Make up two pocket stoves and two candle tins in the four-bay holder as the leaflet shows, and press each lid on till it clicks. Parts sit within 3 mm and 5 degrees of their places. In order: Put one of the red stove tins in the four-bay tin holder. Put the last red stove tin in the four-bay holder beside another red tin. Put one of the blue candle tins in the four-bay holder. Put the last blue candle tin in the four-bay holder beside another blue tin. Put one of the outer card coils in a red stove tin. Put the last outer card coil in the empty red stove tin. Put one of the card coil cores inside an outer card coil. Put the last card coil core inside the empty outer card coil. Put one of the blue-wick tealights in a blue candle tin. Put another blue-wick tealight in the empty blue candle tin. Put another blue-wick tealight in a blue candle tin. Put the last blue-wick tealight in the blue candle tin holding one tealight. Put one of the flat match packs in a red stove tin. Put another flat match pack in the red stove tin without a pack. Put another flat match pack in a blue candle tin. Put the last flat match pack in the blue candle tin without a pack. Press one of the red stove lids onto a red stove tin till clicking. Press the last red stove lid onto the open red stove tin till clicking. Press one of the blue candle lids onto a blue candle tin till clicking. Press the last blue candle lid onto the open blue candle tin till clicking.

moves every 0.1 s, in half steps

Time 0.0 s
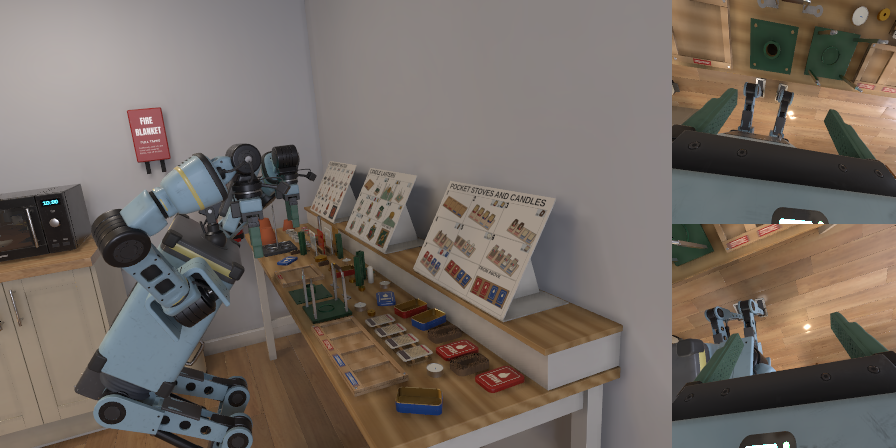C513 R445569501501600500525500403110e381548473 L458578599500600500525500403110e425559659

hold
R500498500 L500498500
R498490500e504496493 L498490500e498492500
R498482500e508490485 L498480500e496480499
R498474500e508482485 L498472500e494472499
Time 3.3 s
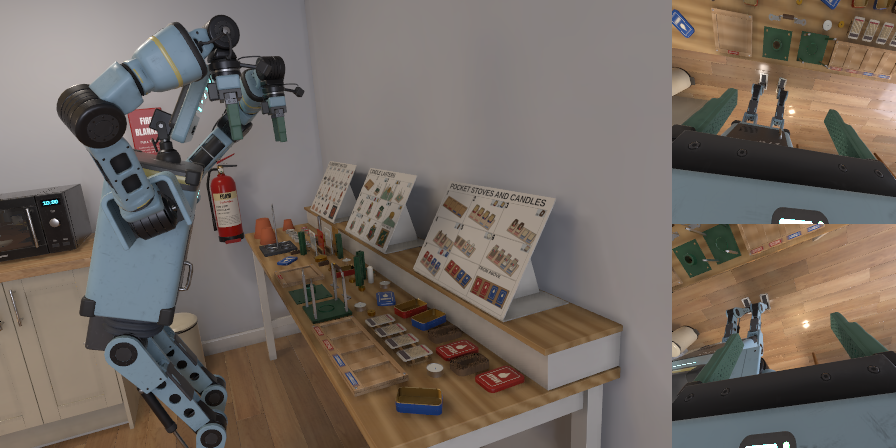C513 R443502500502600501525500403110e383484467 L456510598502600501525500403110e411493649

R502464500e494450499 L502464499e483460486
R502474500e495452497 L502474500e482464488
R504482501500500502500e499464498 L504484501500500502500e484474490
R506492501e506480501 L506494501e492488490
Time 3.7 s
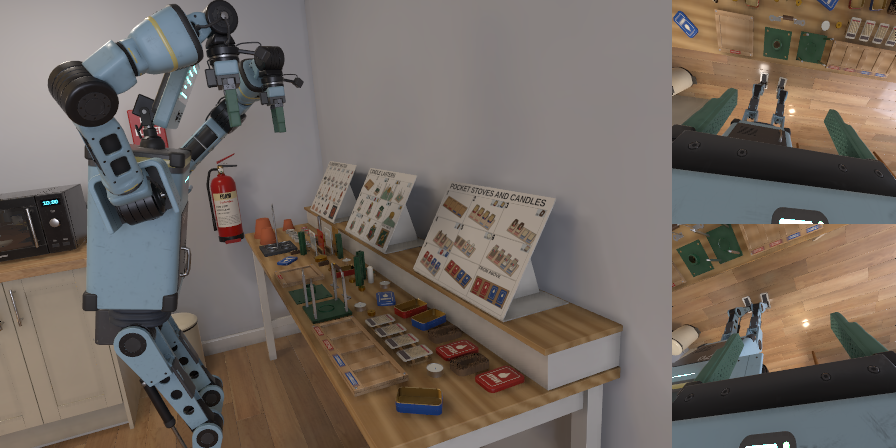C513 R444496501502600501525500403110e382474467 L457504598502600501525500403110e407485646

R508500502500500502500e510496500 L508504502500500502500e501500494
R504500501 L504502501
L498494500500500500500
R496496499 L496494499
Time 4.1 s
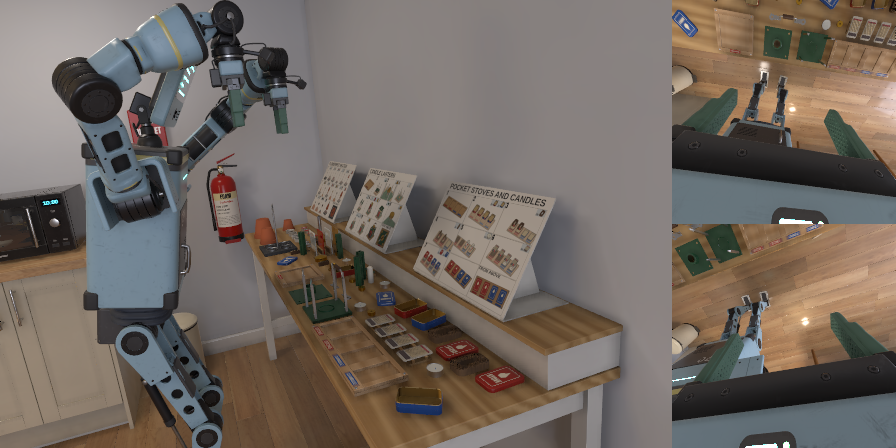C513 R445496501501600500525500403110e383473467 L458505599500600501525500403110e407486645

hold
hold
R500500498
R500502490500502498500
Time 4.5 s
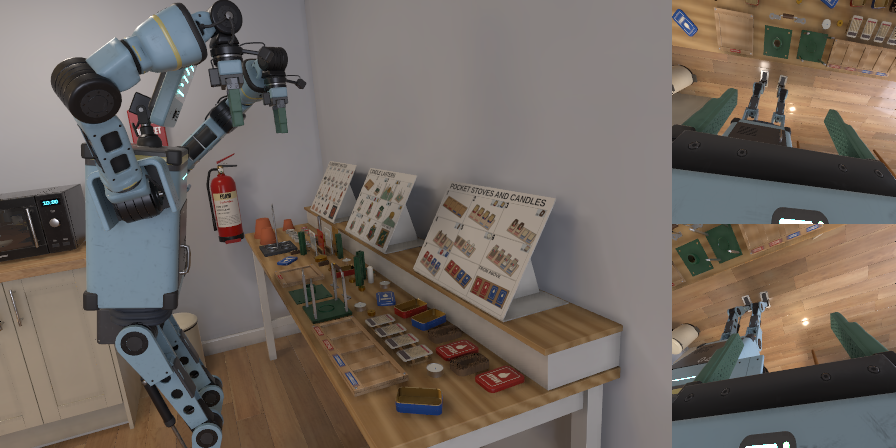C513 R445496501501600500525500403110e383474467 L458505599500600500525500403110e407486645

R499506479502506499500
R499512471503508497500
R498518463503510497500e483518477
R500524455505512495500e477524474
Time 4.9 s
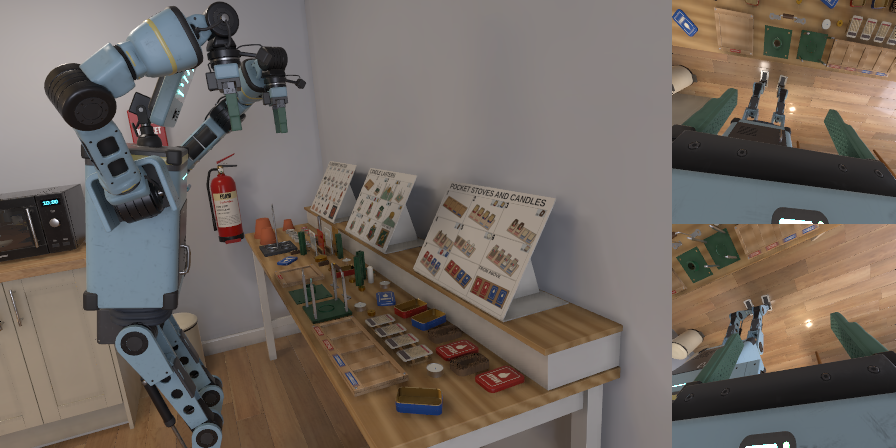C513 R445499495503600502519502402110e381477463 L458505599500600500525500403110e407485645

R500530449505514495500e477532468
R501540445505514495500e480542462
R502546445505514495500e480548461
R504556446507514496500e485554459
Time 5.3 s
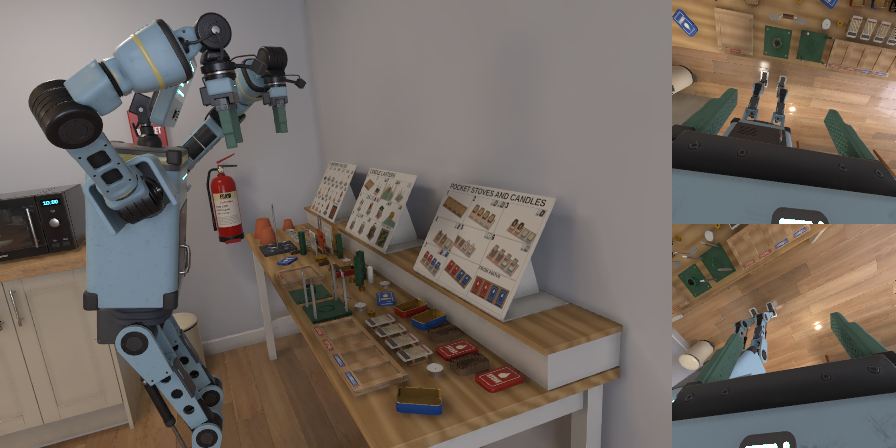C513 R446507483507600507509506401110e377486455 L458505599500600500525500403110e407485645

R507564450509512496500e487560460
R511572460509510496500
R515580469507508496500
R519582480507506496500e506576466
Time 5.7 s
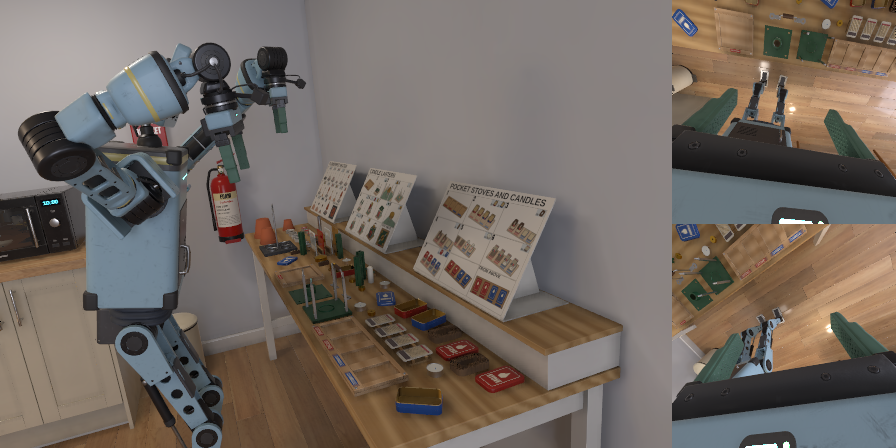C513 R448523474511599513501513401110e375500446 L458505599500600500525500403110e407486645

R525590498509502498500e519582470
R530604519509500504500e539588474
R530610538507498512500e557588483
R529610554506496518500e569580494
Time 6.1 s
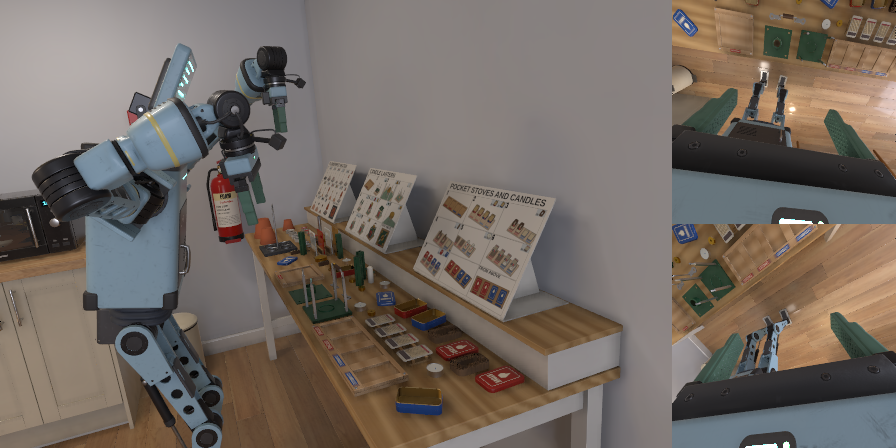C513 R454545477508598519500519402110e383518441 L457504598500600501525500403110e407485645

R528604566502494517500e575578503
R528594572499494512500e575572511
R527584578496494509500e576566518
R524576584494492507500
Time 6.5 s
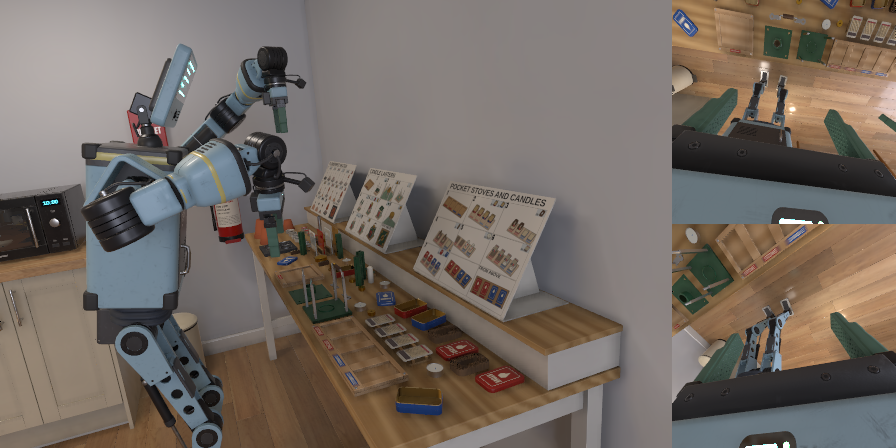C513 R460566493496598519502519402110e400534444 L458505599500600501525500403110e407486645

R523564587493490504500
R518560588491490502500e575544540
R515550588490488500500e569532541
R512538583490488498500e564526544
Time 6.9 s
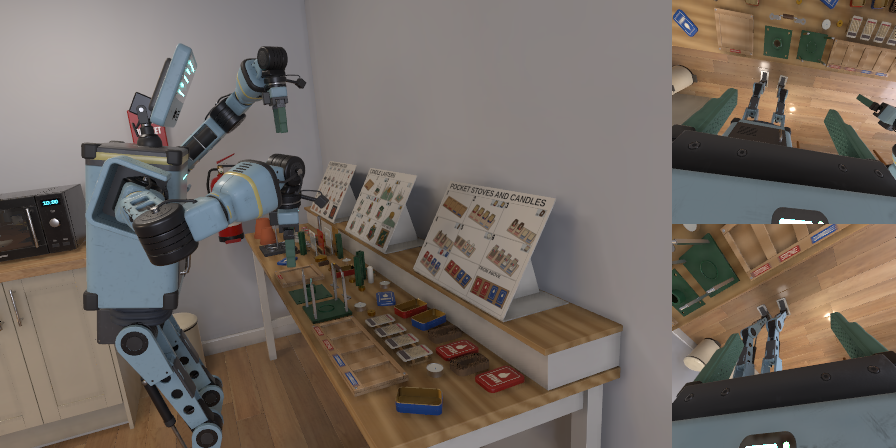C513 R464578509493599513508514401110e416544452 L458504599500600501525501403110e407485645

R506534579491488496500e557524544
R506526573491490494500e550518542
R503522566493490494500e546514541
R501518558493490494500e539510536
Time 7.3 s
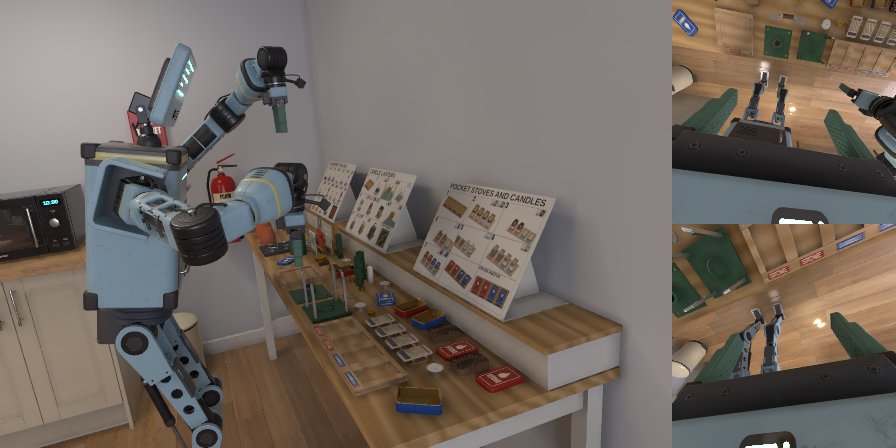C513 R465585528495600505518505402110e427548462 L458504599500600501525500403110e407485645

R499514549495492495500e532508532
R499508541495494495500e525504526
R499506531497494495500
R499506520499496496500
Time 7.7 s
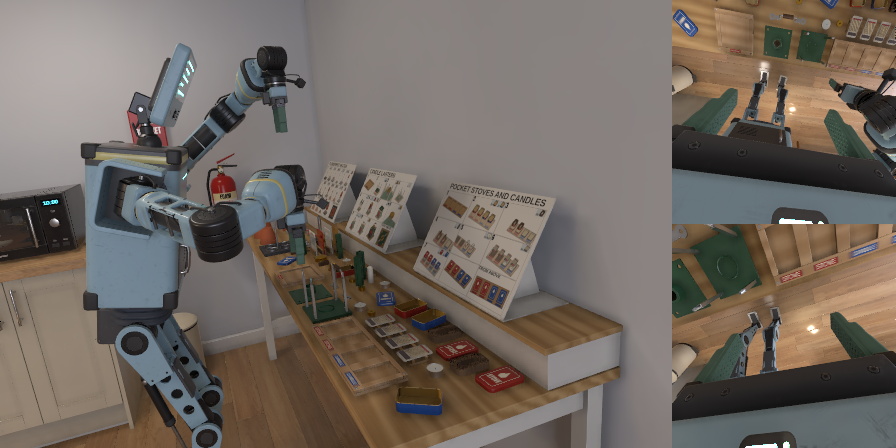C513 R465588537499600500523501403110e433549469 L457504599500600501525500403110e407485645

R500502510499498498500
R499500504
hold
hold
hold
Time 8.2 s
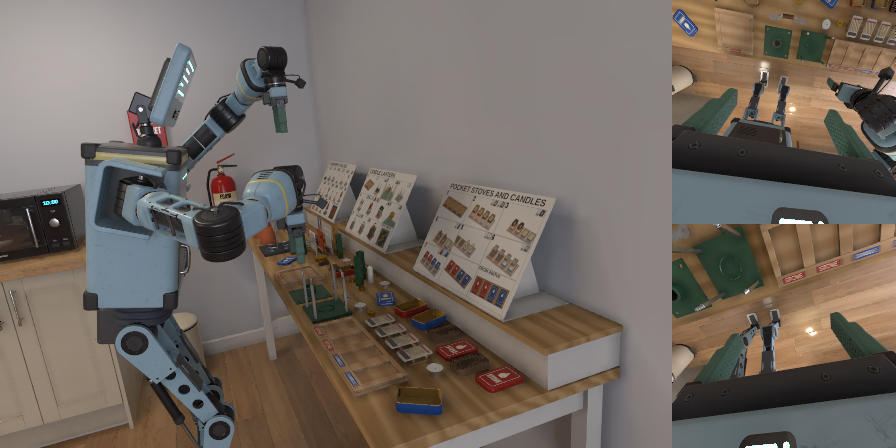C513 R465588538500600500524500403110e434550470 L458504599500600501525500403110e407485645

B501499500
B503495501
B507490502
B511484503
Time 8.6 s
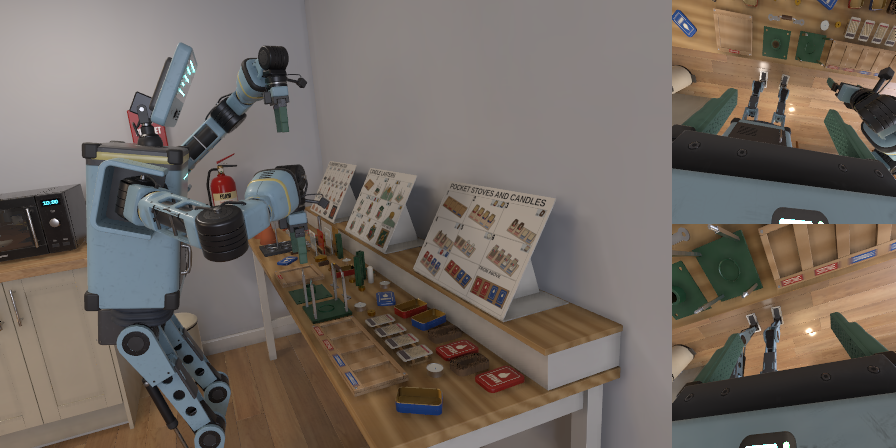C513 R466588537500600500525500403110e436550468 L459504598501600500525500403110e409485644

B514479504
B516475505
B519472505
B521469505
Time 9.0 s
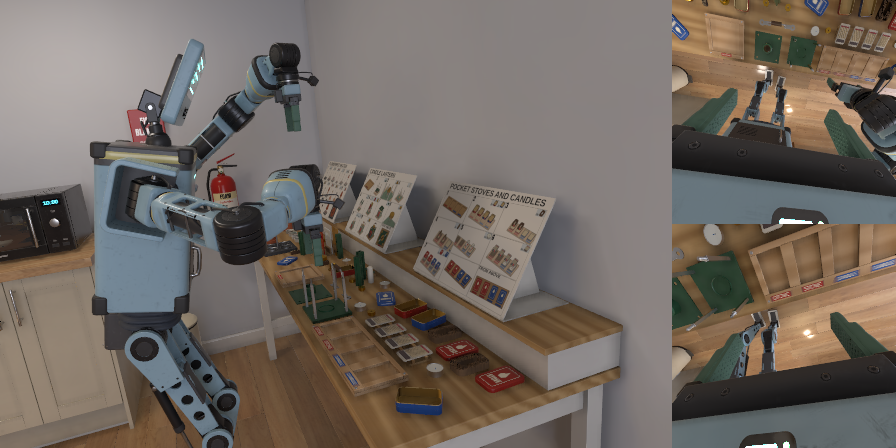C513 R478588529500600500526500403110e447550461 L470504589500600500527500404110e417485636

B523466506
B524464507
B524464507
B524464507
